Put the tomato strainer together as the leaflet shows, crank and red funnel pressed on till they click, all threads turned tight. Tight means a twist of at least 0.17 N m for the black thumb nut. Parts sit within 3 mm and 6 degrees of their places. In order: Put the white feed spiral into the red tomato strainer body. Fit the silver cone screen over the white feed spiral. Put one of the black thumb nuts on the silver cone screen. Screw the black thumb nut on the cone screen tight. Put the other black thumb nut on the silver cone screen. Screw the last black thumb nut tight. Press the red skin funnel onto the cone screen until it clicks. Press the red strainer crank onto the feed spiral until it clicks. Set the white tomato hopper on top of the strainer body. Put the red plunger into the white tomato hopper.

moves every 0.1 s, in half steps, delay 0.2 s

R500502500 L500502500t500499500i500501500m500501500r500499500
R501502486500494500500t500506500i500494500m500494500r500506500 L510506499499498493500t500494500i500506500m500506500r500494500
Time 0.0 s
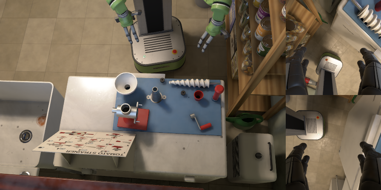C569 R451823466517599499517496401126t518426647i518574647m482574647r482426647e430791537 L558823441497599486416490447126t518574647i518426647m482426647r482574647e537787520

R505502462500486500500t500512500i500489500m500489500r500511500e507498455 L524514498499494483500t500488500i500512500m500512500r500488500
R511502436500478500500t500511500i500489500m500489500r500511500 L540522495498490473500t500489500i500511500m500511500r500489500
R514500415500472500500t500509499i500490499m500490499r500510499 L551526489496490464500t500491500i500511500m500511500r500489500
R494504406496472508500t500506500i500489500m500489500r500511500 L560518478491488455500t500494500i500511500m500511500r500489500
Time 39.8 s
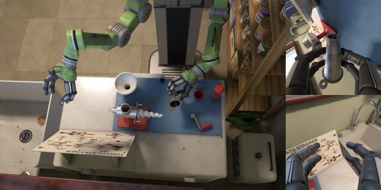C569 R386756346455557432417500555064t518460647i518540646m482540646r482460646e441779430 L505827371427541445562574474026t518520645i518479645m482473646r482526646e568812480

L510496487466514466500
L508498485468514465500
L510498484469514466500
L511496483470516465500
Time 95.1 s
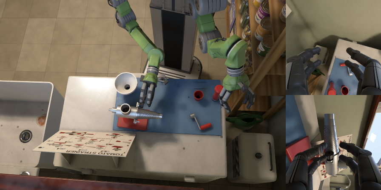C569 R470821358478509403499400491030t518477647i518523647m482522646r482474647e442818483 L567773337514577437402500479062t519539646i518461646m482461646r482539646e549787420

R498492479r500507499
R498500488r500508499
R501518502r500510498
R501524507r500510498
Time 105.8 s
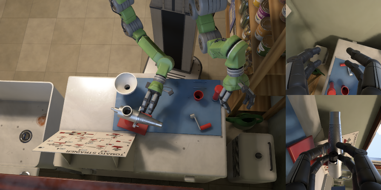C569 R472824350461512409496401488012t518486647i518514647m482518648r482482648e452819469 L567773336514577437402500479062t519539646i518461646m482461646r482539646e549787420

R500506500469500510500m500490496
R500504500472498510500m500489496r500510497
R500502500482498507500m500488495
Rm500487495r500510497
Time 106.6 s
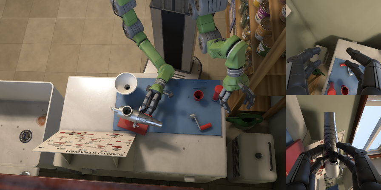C569 R472824349462483409505402517012t518486647i518514647m482518648r482483647e452821468 L567773336514577437402500479062t519539646i518461646m482461646r482539646e549787420

Rt500491500i500509500m500497495r500501497
R500502503m500498496r500500498
Rm500499497r500500499
Rm500500498r500500499
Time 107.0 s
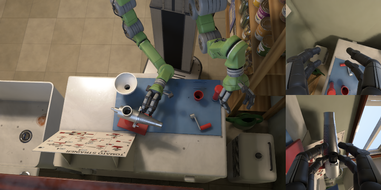C569 R472824349462483409505402517026t518479647i518521647m482518645r482481646e452821468 L567773336514577437402500479062t519539646i518461646m482461646r482539646e549787420

R500502503502500499500m500500499r500499500
R500502503506500498500m500501501
R498500501513502497500m500501502r500497501
R498498501529502491500m500503503r500497502
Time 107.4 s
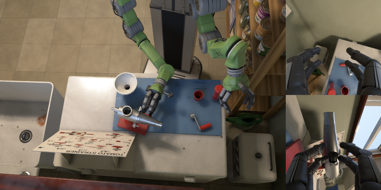C569 R472824349462483409505401516031t518476647i518523647m482519643r482480645e452821468 L567773336514577437402500479062t519539646i518461646m482461646r482539646e549787420

R500494500542500485500
R500492500551500483500m500502501
R500492500555500482500
R500494500557500481500
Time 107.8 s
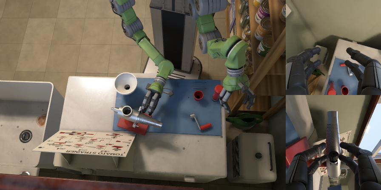C569 R472824349461503408499400497031t518476647i518524647m482522646r482477647e451820469 L567773336514577437402500479062t519539646i518461646m482461646r482539646e549787420

R500496497554500480500
R502496499547500484500
R502498499535500489500
R500500500519500494500
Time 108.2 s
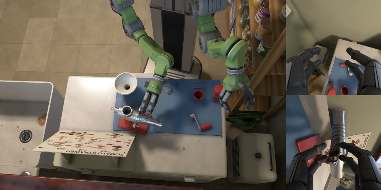C569 R472824349464542417487410460031t518476647i518524647m482523646r482477647e454816464 L567773336514577437402500479062t519539646i518461646m482461646r482539646e549787420

hold
R500500500502500499500
hold
hold
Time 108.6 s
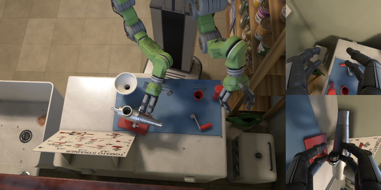C569 R472824349466557425483418445031t518476647i518524647m482523646r482477647e457814459 L567773336514577437402500479062t519539646i518461646m482461646r482539646e549787420

R503502500500504500500t500504500i500496500m500498501r500504500
R504502499500506500500t500505500i500495500m500496501r500506500
R504502499500506500500t500505500i500495500m500495500
Rt500505500i500495500m500494500r500506500
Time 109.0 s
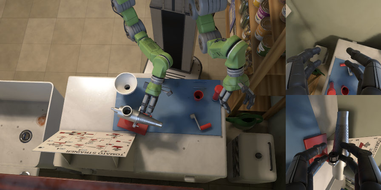C569 R472824349466557425482418445030t518477647i518523647m482523646r482478647e457814459 L567773336514577437402500479062t519539646i518461646m482461646r482539646e549787420

R500502500t500505500i500495500m500494500r500500499
Rt500503498i500495498m500493497r500507497
Rt500509495i500485493m500483492r500519492
Rt500515492i500477488m500473487r500528487
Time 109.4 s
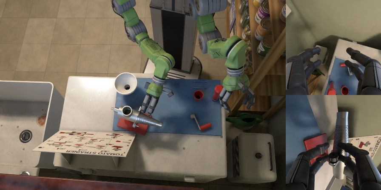C569 R473824349464557426481418446016t518484647i518517647m482519647r482481647e458814457 L567773336514577437402500479062t519539646i518461646m482461646r482539646e549787420

Rt500517491i500476486m500468483r500533483
Rt500513494i500482490m500466482r500534482
Rt500507497i500490496m500474488r500526488
Rt500499500i500500501m500483493r500517493
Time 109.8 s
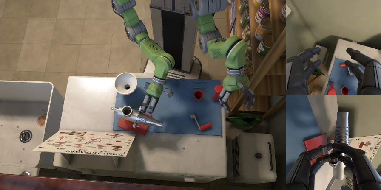C569 R473824349464557426481418446000t518493642i518503640m482517646r482484646e458814457 L567773336514577437402500479062t519539646i518461646m482461646r482539646e549787420

Rt500492503i500509504m500493498r500507499
Rt500491503i500511504m500496499r500504499
Rt500497501i500505501m500491497r500510497
R498502501497500500500t500510496i500488494m500478491r500522491
R498504501487500503500t500520490i500474485m500466481r500535481
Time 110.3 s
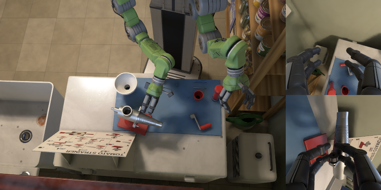C569 R473824349464557426481418446011t518485645i518512645m482518647r482482647e458814457 L567773336514577437402500479062t519539646i518461646m482461646r482539646e549787420

R500504503477500509500t500521488i500472482m500460476r500540476
R500506503471500512500t500513493i500482489m500465480r500535480
R500504503469500510500t500506497i500491496m500473487r500526488
R500504503469500510500t500499500i500501501m500482493r500517494
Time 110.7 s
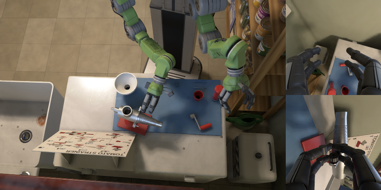C569 R473824349462548421484412455000t518493642i518503640m482517646r482484646e457815460 L567773336514577437402500479062t519539646i518461646m482461646r482539646e549787420

R500504503469500510500t500492502i500510504m500492497r500507498
R500504503469500513500t500490503i500513504m500495498r500504499
R500506503471500512500t500497501i500505502m500489496r500510497
R500506503471498512500t500511495i500486493m500474488r500525489
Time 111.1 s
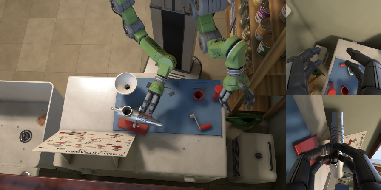C569 R473824349459527413490404474004t518488643i518508643m482519647r482483646e454817465 L567773336514577437402500479062t519539646i518461646m482461646r482539646e549787420

R500506503469498510500t500523488i500469482m500461477r500538478
R500506503469500510500t500522488i500470480m500458473r500541474
R500506503471500512500t500514492i500480487m500461476r500537478
R500504503471500512500t500508496i500489494m500469484r500529486
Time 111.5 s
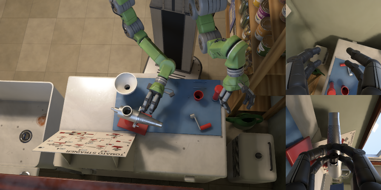C569 R473824349458505409498400495000t518493641i518503640m482518647r482485645e453819467 L567773336514577437402500479062t519539646i518461646m482461646r482539646e549787420

R501504504472500510500t500501499i500498499m500478490r500519493
R501502504481500506500t500494502i500507503m500487495r500510498
Rt500489504i500514506m500495498r500502501
Ri500512505
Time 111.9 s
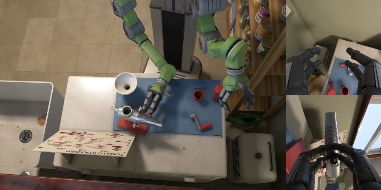C569 R473825349459485410505401515000t518492642i518504640m482519647r482486644e454821466 L567773336514577437402500479062t519539646i518461646m482461646r482539646e549787420

R500500500498500501500t500505498i500493497m500479491r500518494
Rt500521490i500472484m500465480r500533482
Rt500526485i500466477m500458472r500541474
Rt500517490i500477484m500458473r500540475
